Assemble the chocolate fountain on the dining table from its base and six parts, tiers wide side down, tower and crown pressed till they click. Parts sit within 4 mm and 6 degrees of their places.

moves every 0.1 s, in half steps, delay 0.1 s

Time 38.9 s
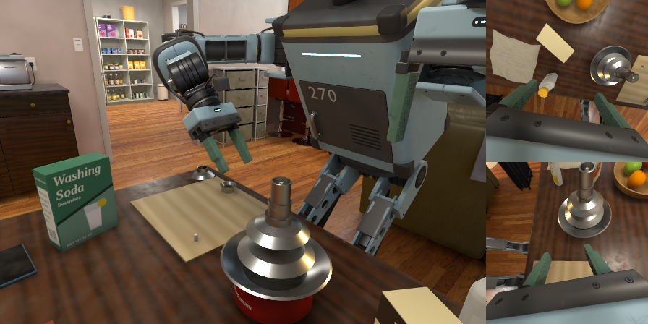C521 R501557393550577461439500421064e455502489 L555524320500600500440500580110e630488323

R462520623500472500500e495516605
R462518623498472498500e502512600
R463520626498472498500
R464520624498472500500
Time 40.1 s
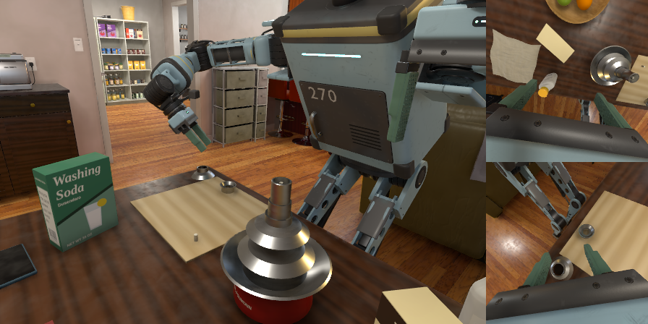C521 R477573469564576491491496401064e465507546 L555523320500600500440500580110e630488323

R490534525
hold
hold
hold
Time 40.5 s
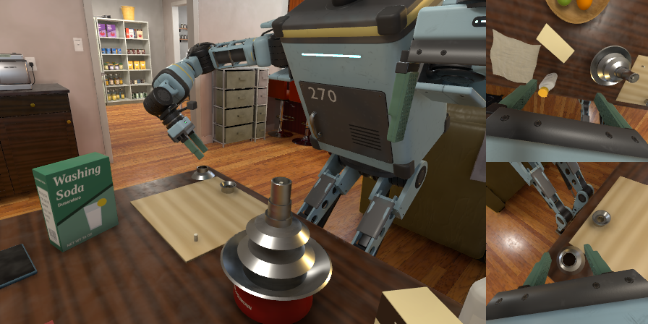C521 R474582479564576493494496400064e466509548 L555523320500600500440500580110e630488323

hold
R502526502498498500500
R502550502494498497500
R500558502
R498550500
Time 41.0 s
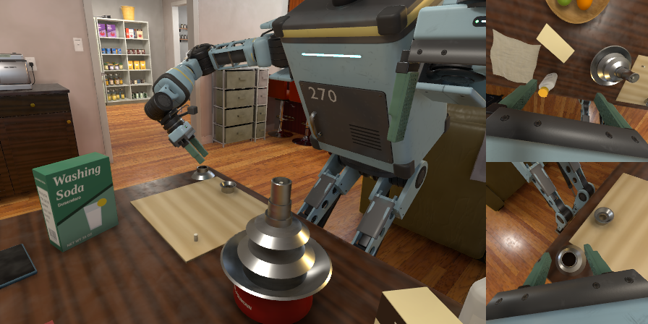C521 R474588480565576493495494400064e466511547 L555523320500600500440500580110e630488323

R500530500
R500510500500502502500
hold
hold
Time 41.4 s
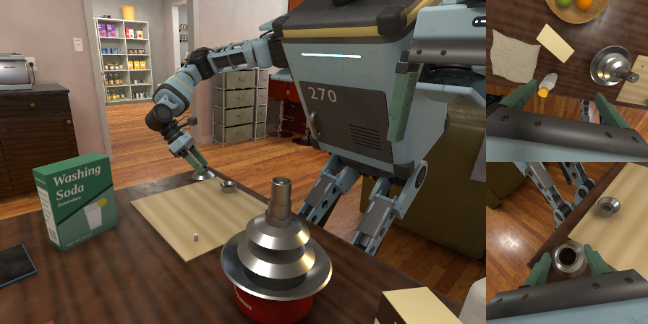C521 R474595480565575492495494400064e465514545 L555523320500600500440500580110e630488323

hold
R500500500500500500462
Re496494497
hold
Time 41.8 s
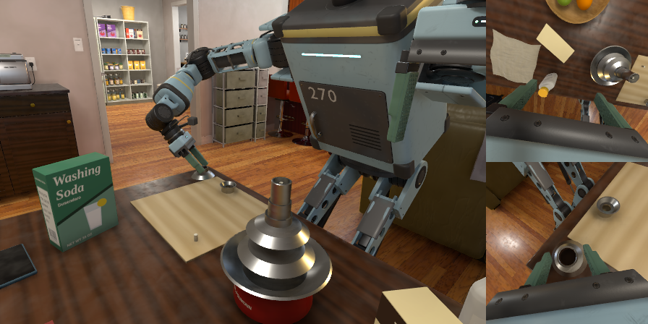C521 R474595480565576492494494400053e465514545 L555523320500600500440500580110e630488323

hold
hold
hold
R500494500
R500468500
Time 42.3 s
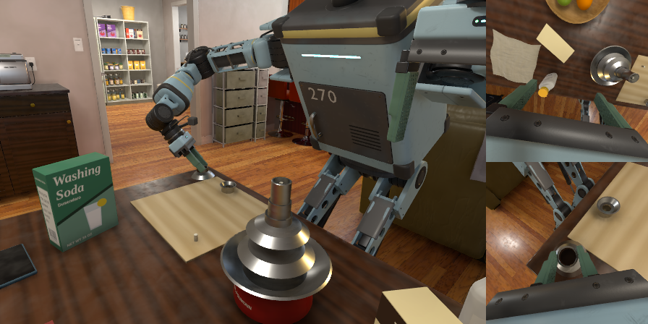C521 R474595480565576492495494400037e465513545 L555523320500600500440500580110e630488323

R500438498
R504410488500502500500
R510394475502508500500
R518396454502514500500
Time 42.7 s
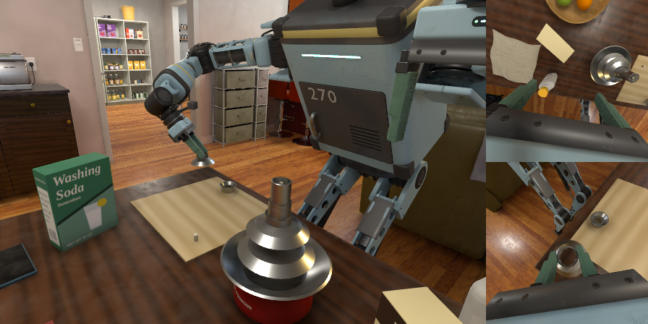C521 R475579478564576491493494400037e466509549 L555523320500600500440500580110e630488323

R525408435502518498500e491476490
R532426416502522498500e481482468
R536442403502522500500e475486457
R539454395500522500500
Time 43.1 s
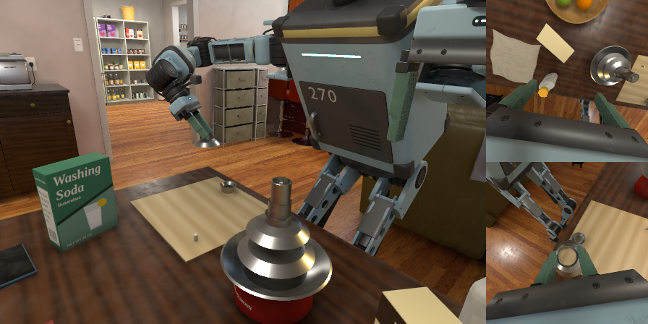C521 R480560462562577483478496403037e465504547 L555523320500600500440500580110e630488323

R539460395502522500500
R538460393502522500500
R538462393500522500500
R538462393500522500500e478478413
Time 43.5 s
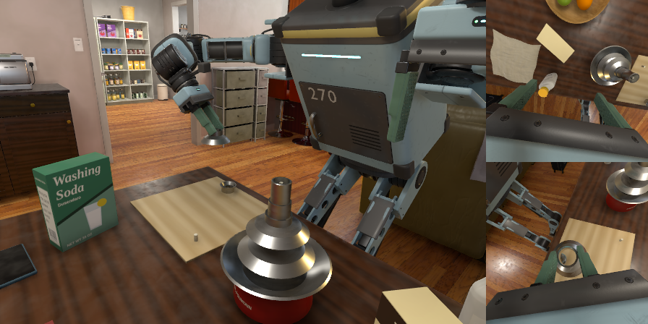C521 R489551438558577474463497407037e458502532 L555523320500600500440500580110e630488323

R537460395502522500500
R538460393502522502500
R538462393502522502500
R538462393500522500500
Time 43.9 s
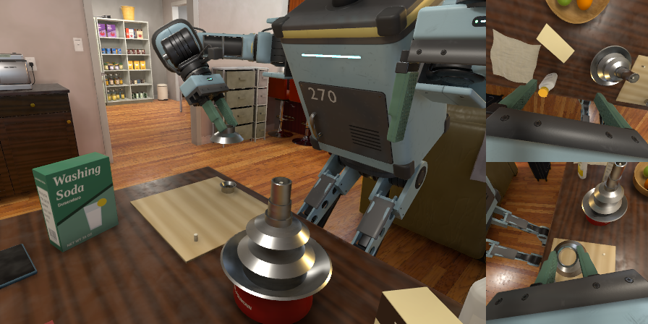C521 R498543415553578466448498415037e454497512 L555523320500600500440500580110e630488323

R536460392500522500500e510460400
R536460392502522500500
R537462395502522500500
R538472393500520500500
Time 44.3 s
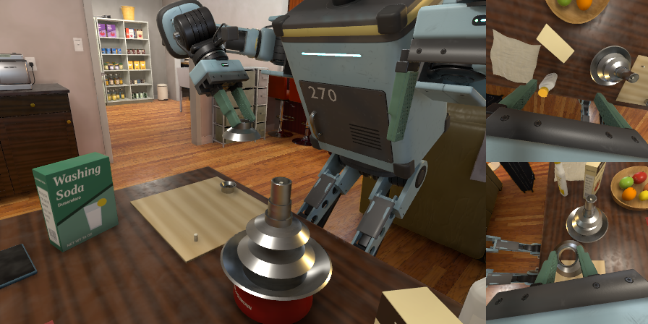C521 R506534391547578460435500424037e456489490 L555523320500600500440500580110e630487323

R536478390500518500500e540474401
R538498391500514500500e546484402
R538514391500510500500
R534528402
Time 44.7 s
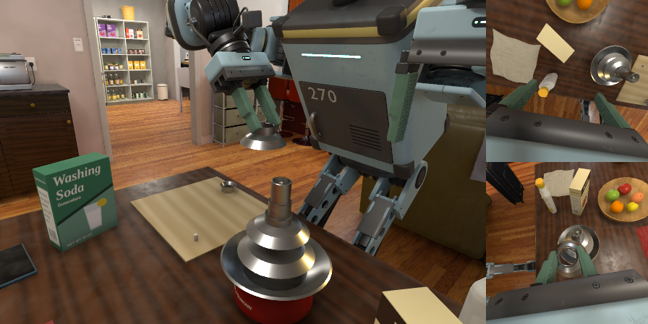C521 R515531367542579455427501432037e464484467 L555523320500600500440500580110e630488323

R528538417
R517542448
R506540479
R499526496
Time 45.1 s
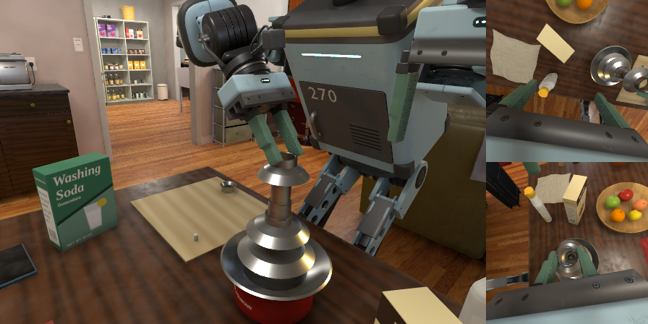C521 R521539352542579455426501433037e474490451 L555524320500600500440500580110e630488323

R496510499
hold
hold
R498504500
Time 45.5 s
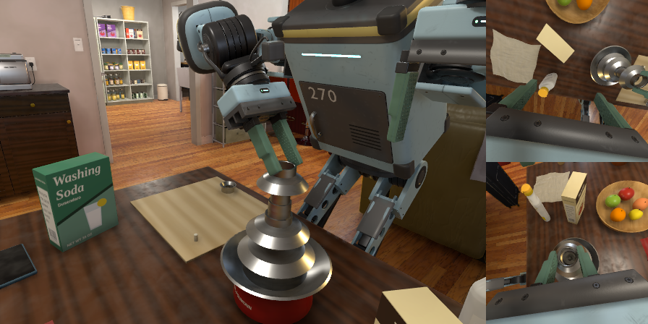C521 R521541351542579454426501433037e474492450 L555523320500600500440500580110e630488323

R498510502
R498518502
R498526500e500506500
R500532500
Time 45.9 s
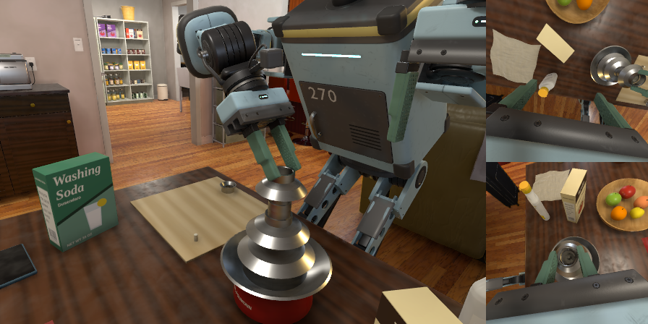C521 R520544352542579454426501433037e474493450 L555523320500600500440500580110e630488323

R500532500
R500530500500500502500
R500526500
R500516500
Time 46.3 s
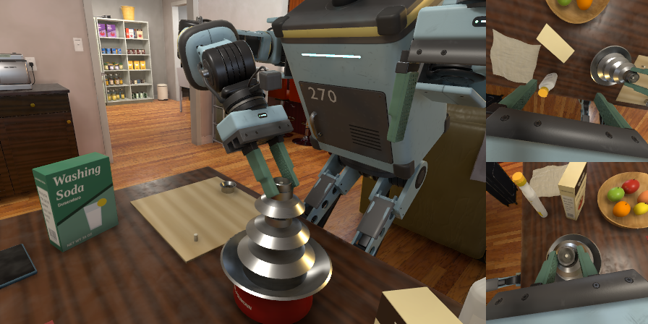C521 R520551352541579454426500433037e475496450 L555523320500600500440500580110e630488323

hold
hold
R500502500500500500536
R498502502
R497502504
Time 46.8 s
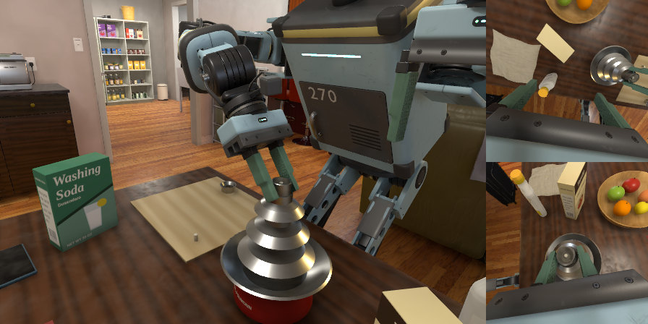C521 R520552352541579454426500433040e475497450 L555523320500600500440500580110e630488323

R493496507
R480480523
R467466543
R458464570
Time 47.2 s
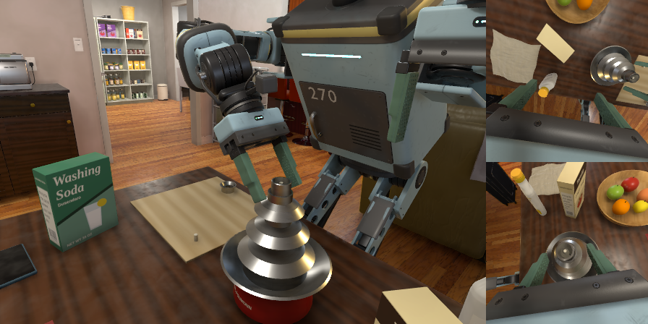C521 R519552353541579454426500433073e472496453 L555523320500600500440500580110e630488323

R457470592e448470585
R464488612502500500500e450470597
R474508621504500501500
R478526624504500501500
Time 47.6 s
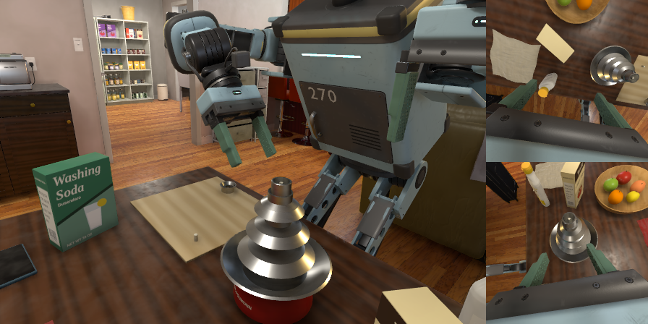C521 R509545373541579454425500433073e461490471 L555523320500600500440500580110e630488323

R478538622504500503500
R481546618504498503500
R481550616504498503500e485514605
R481552616504500503500e493510606
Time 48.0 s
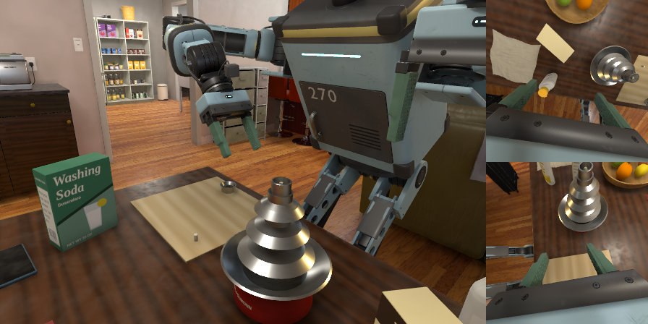C521 R505552400539581456425500433073e454492495 L555523320500600500440500580110e630488323

R481552616506500503500
R482552613
R482560613504500501500
R481570604504500503500e524530599
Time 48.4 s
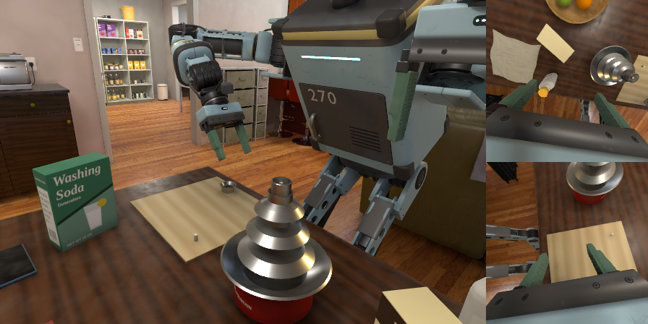C521 R500564426538582458425500433073e455496519 L555523320500600500440500580110e629489323

R483578594e527524583
R488572573
R492560549502500500500
R494534523
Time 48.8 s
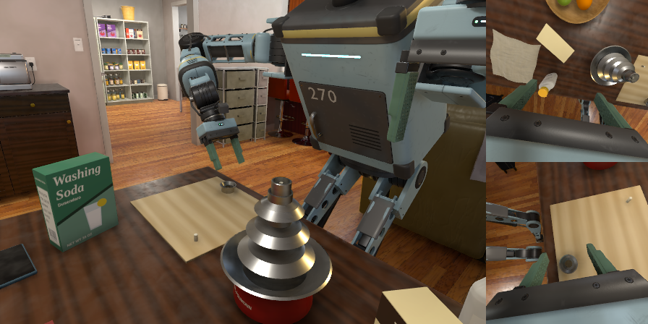C521 R497579446537583458425500433073e460502538 L555524320500600500440500580110e630488323

hold
R500500500
hold
R500504500
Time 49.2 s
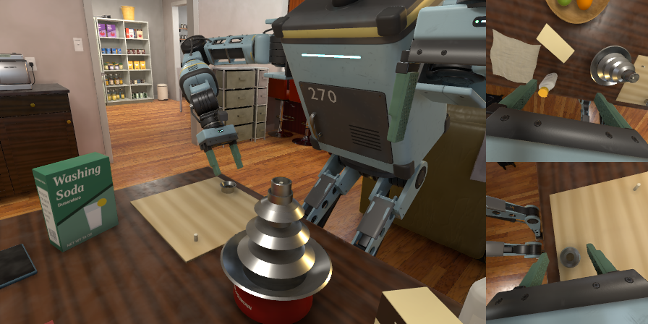C521 R496584450536584459425500433073e461504540 L555523320500600500440500580110e630488323

R500526500
R500548498
R498556498
R498550500
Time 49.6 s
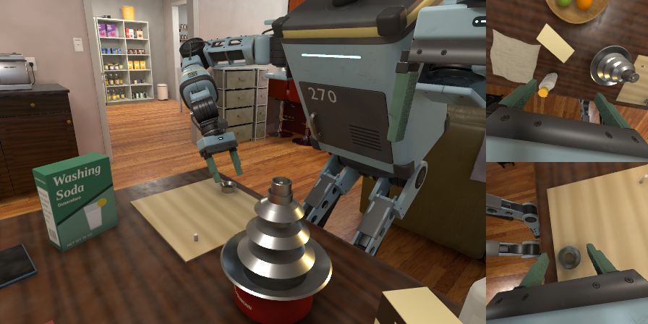C521 R497591449537584459426500433073e461506538 L555523320500600500440500580110e630488323

R500528502
hold
R500500500
hold
R500500500500500500463
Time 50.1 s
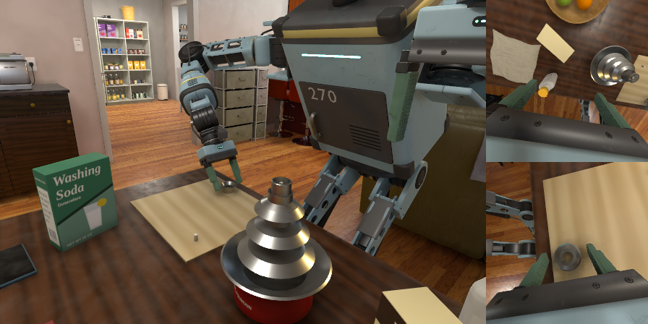C521 R496596449537584459426500433073e460509536 L555523320500600500440500580110e630488323

hold
R500500500
hold
hold
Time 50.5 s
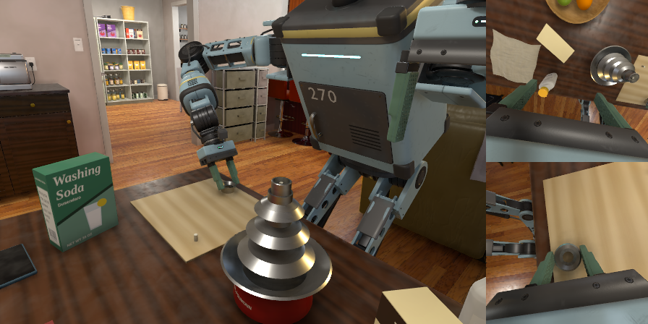C521 R496596449537584459426500433048e460509536 L555523320500600500440500580110e630488323

hold
R500496500
R500470498e501484506
R501438496e502466514
R504410487
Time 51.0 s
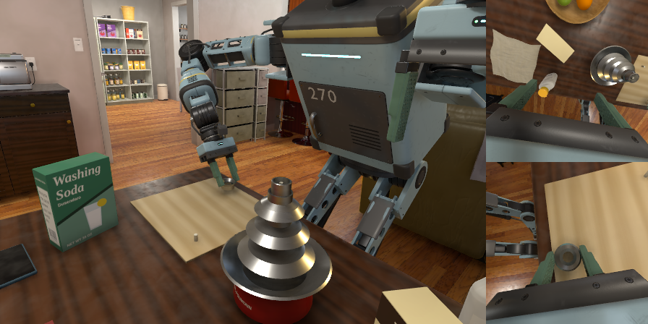C521 R496591449536584459425500433047e460508537 L555523320500600500440500580110e630488323

R508396475
R514400454
R517408432e478458438
R522424414
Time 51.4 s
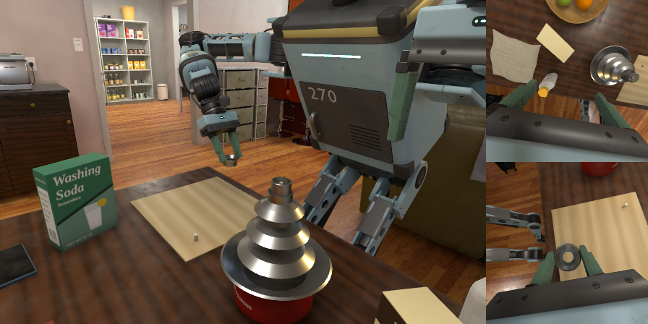C521 R498570441536584459425500433047e460500536 L555523320500600500440500580110e630488323

R524440405
R525450399500500500500
R525452395e490466387
R528454393500500500500
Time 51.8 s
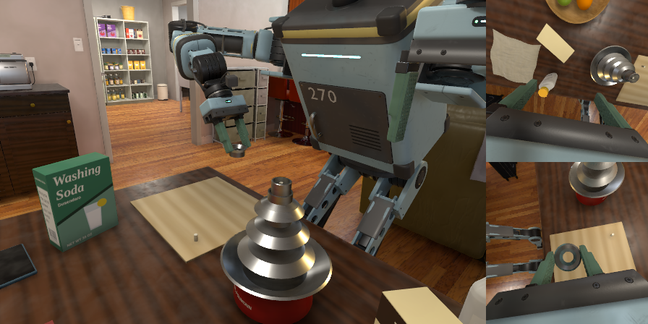C521 R504557420537584460426500433047e454492515 L555523320500600500440500580110e630488323

R525454395
R525454395
R525456397e525476399
R525456395
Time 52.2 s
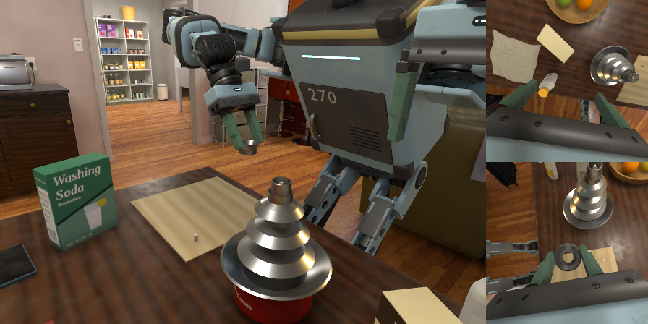C521 R509547397537584460426501433047e456487490 L555523320500600500440500580110e629488323

R525456395
R527466395500500500500
R528472391
R528486391e558506404
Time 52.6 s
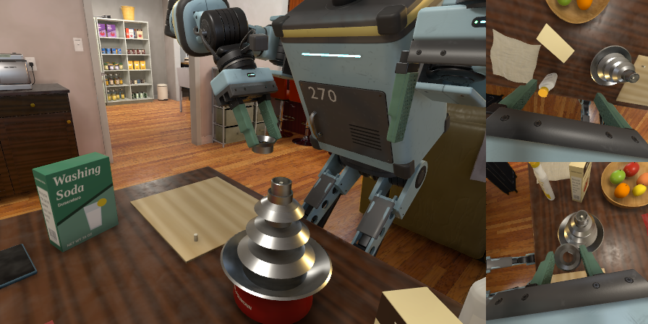C521 R515539376537584461426501433047e464484468 L555524320500600500440500580110e630488323

R525498395e561512411
R519512420e552518431
R510522451e533518459
R502518478
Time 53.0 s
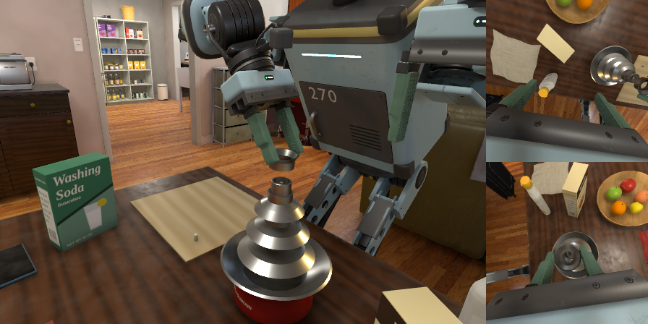C521 R520538354537584461426502433047e476486449 L555523320500600500440500580110e630488323

hold
hold
hold
hold
R498504502
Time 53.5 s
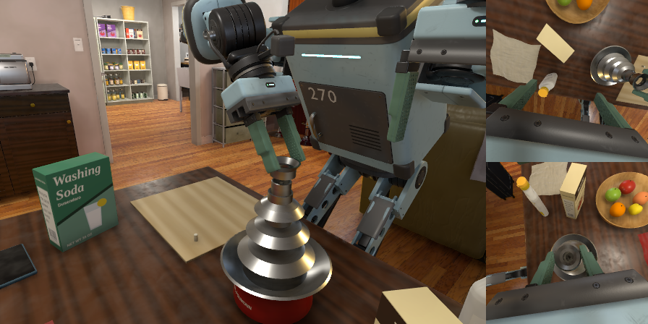C521 R521540351537584460426501433047e478488447 L555523320500600500440500580110e630488323

R498508502
R498510500
R500510500
R500510500
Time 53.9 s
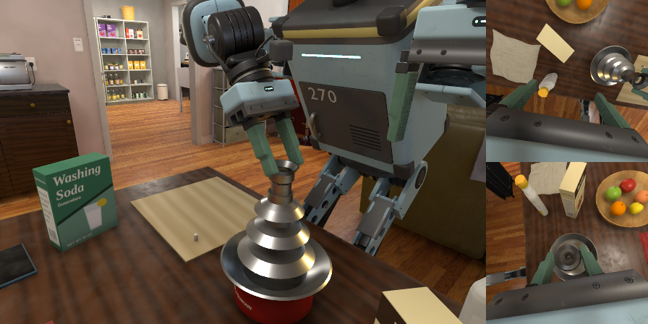C521 R520542351537584460426501433047e478489447 L555523320500600500440500580110e630488323

R500510500
R500512500
R500512500
R500510500
